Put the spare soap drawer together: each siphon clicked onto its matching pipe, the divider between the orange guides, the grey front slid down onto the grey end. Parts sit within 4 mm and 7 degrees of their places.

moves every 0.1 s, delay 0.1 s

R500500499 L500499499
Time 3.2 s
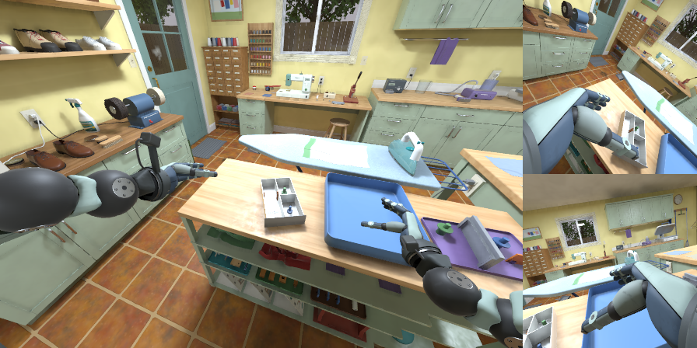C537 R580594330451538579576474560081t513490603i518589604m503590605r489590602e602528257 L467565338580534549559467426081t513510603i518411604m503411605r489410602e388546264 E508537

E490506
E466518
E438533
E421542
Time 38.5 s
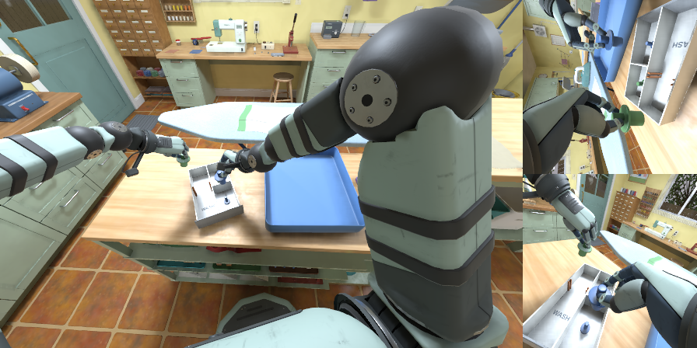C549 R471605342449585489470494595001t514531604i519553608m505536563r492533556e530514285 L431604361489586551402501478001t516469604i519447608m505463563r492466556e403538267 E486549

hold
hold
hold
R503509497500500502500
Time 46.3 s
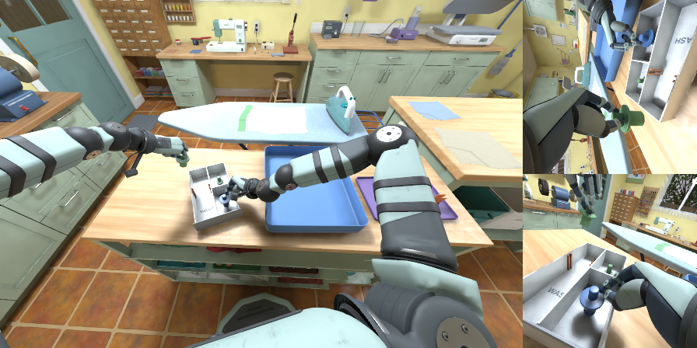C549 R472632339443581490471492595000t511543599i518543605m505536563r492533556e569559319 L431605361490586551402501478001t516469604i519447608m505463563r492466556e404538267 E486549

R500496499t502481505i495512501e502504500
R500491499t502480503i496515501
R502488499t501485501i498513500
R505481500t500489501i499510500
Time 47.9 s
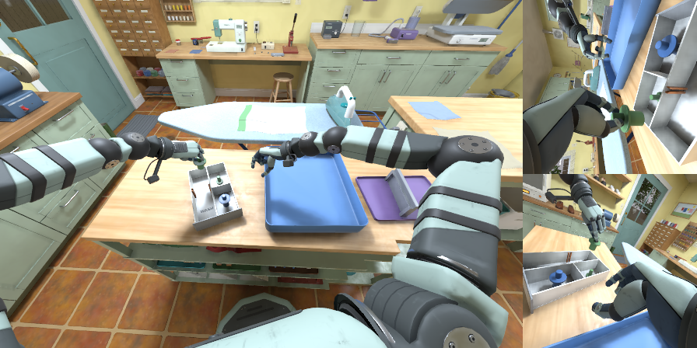C549 R499613352457587477428483567022t512515604i513563606m505537563r492533556e594555307 L445608362501585553403514478001t516469604i519447608m505463563r492466556e403543270 E486549

R529490513505482497500 L520505499501500494500
R529490513506482497500 L517507498501500495500
R529490513506482497500 L513509499501500496500
R530491513505482497500 L508512499501500497500
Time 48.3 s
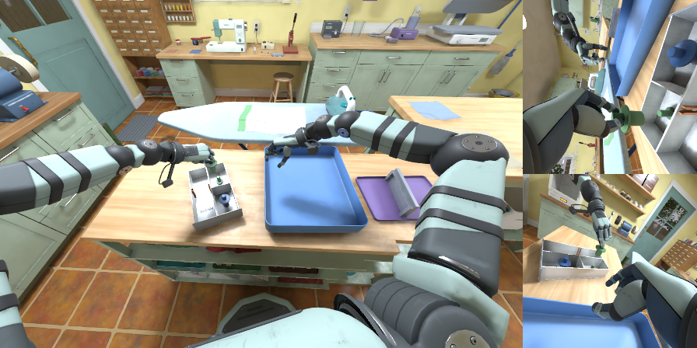C549 R512609358467591474413481544022t512515604i513563606m505537563r492533556e593554307 L454611362508584553405523479001t516469604i519447608m505463563r492466556e404546273 E486549

R529491513505482497500 L504512499
R529491513505482497500 L501511499
R529490512506482497500 L499509499
R529490512506482497500 L499508499
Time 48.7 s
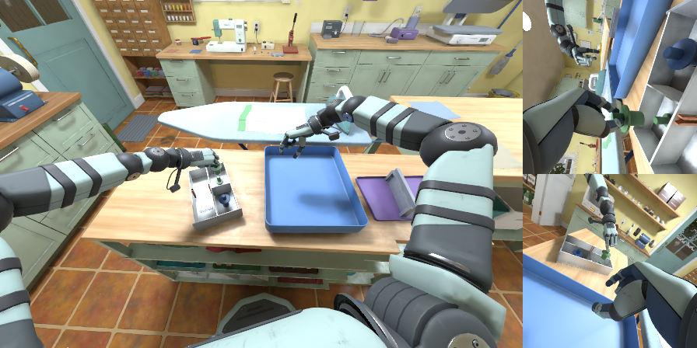C549 R527605365478594474403482515022t512515604i513563606m505537563r492533556e586550309 L457617362511583554406526479001t516469604i519447608m505463563r492466556e404550275 E486549

R528490512505482497500 L500506498
R526491510504484497500 L500504498
R523493508504486497500 L499503499
R518494506504489498500 L499502499
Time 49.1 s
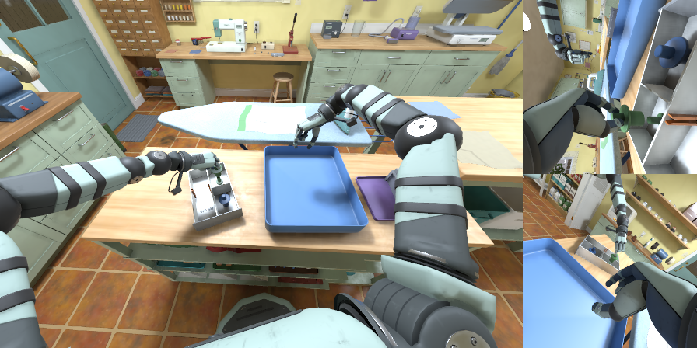C549 R538601371487596477402484491022t512515604i513563606m505537563r492533556e576550314 L457619362511583554406526479001t516469604i519447608m505463563r492466556e404552275 E486549

R514495504503491498500 L500501498
R508497501501495499500 L500501498
L500502499
hold
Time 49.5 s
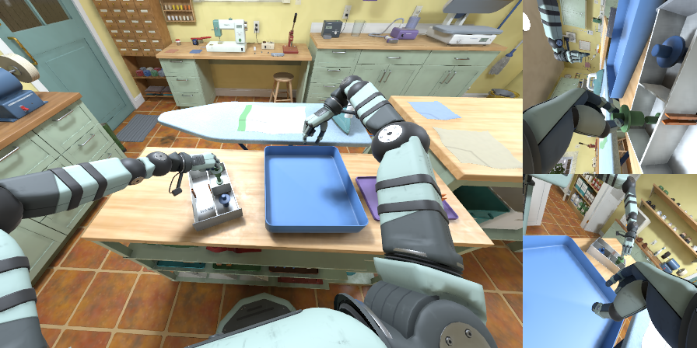C549 R546599375493598480404488475022t512515604i513563606m505537563r492533556e570556318 L457621362511583554406526479001t516469604i519447608m505463563r492466556e404552275 E486549

R500499497
hold
hold
hold
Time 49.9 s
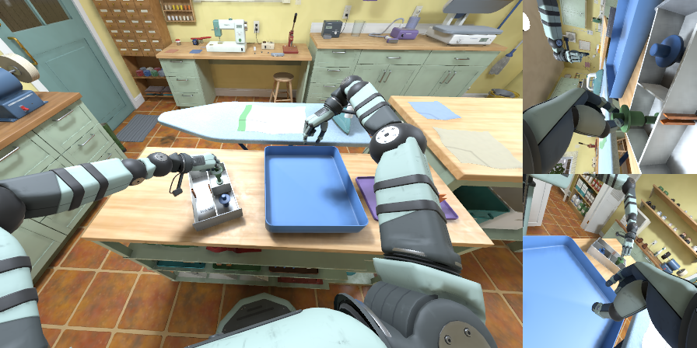C549 R546599375493598479404487475022t512515604i513563606m505537563r492533556e570556318 L457621362511583554406526479001t516469604i519447608m505463563r492466556e404552276 E486549

hold
R499499497 L499499498
R498499495 L498499498
hold
R499499496
hold
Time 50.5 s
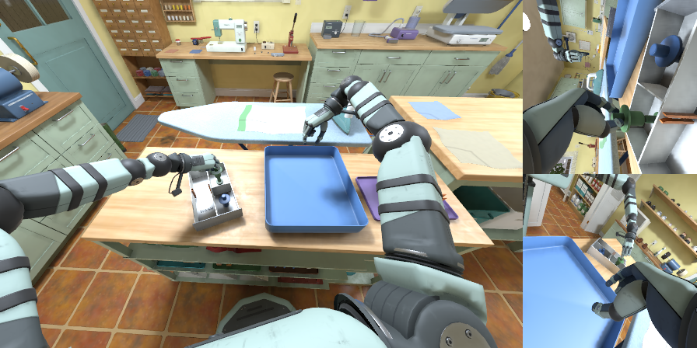C549 R546599374493598479404487475022t512515604i513563606m505537563r492533556e571555317 L457621362511583554406526479001t516469604i519447608m505463563r492466556e404552276 E486549

hold
L500500499
L500501499499500500500
L500503500499500499500
L499504500
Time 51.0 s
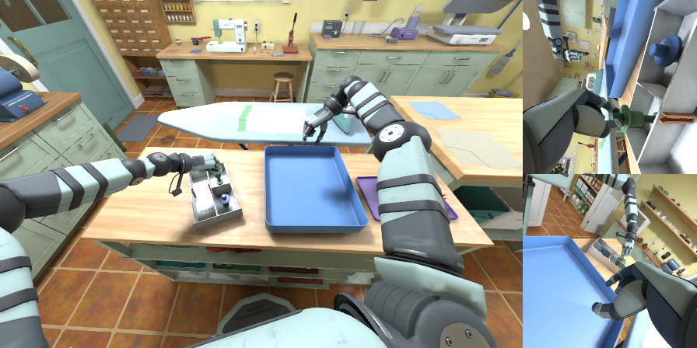C549 R546599374493598479404487475022t512515604i513563606m505537563r492533556e571555317 L457622362511584554406526479001t516469604i519447608m505463563r492466556e404553276 E486549

L499503499
L500502499
L500503499
L500503499
